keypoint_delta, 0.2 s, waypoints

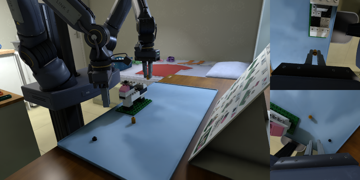R -116 245 559, 0 100 0, 2 0 -100, 14. L 48 227 812, 0 100 0, -84 0 55, 14. Base. Camera 346, -2 34 94, 100 7 0

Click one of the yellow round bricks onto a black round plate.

R466541432515499496483499503 L430468438510500492487500507 B500500500
